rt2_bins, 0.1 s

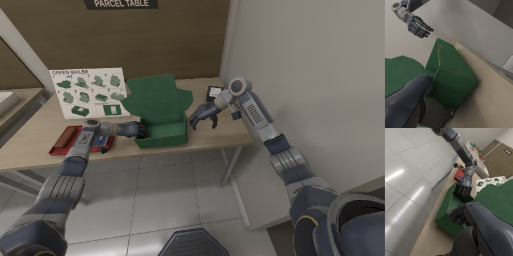R 541 -111 986, 11 0 -99, 6 100 1, 75, tips 15 2 124, 21 92 125, 4 92 125, -12 92 122, -27 93 107. L 644 220 848, 43 -32 -84, 10 95 -31, 5, tips 12 -39 123, 22 -59 124, 4 -60 124, -12 -62 122, -27 -65 109. Base. Head -6 47. Camera 114 -9 1449, 67 -8 -73, -11 -99 0

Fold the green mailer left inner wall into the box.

0 128 128 128 128 128 128 56 128 128 128 128 128 128 128 128 128 128 128 128 128 128 128 128 128 128 130 127 128 234 128 128 128 128 128 128 128 128 128 128 128 128 128 128 128 128 128 128 128 128
